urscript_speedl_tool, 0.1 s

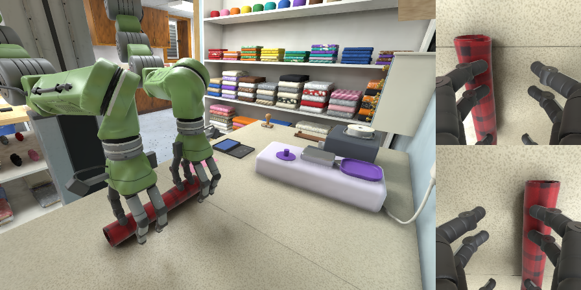R -149 303 300, 4 100 -4, -76 5 65, 54, tips 18 -36 146, 18 34 146, -18 34 146, -18 -36 147. L -52 302 414, 3 100 -3, 76 -4 -65, 53, tips 19 35 146, 18 -34 147, -18 -33 147, -18 36 147. Base. Camera 358, 1 41 91, 100 -1 0

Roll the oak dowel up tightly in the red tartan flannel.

speedl(in_tool([0.001, -0.030, 0.007, 0.00, 0.00, 0.00]), a=5) # right
rq_move(145) # right
set_thumb([0.000, 0.000, 0.000]) # right
set_index([0.000, 0.000, 0.000]) # right
set_middle([0.000, 0.000, 0.000]) # right
set_ring([0.000, 0.000, 0.000]) # right
speedl(in_tool([-0.001, 0.025, 0.011, 0.00, 0.00, 0.00]), a=5) # left
rq_move(146) # left
set_thumb([0.000, 0.000, 0.000]) # left
set_index([0.000, -0.010, 0.003]) # left
set_middle([0.000, 0.000, 0.000]) # left
set_ring([0.000, 0.000, 0.000]) # left
set_base([0.000, 0.000, 0.00])
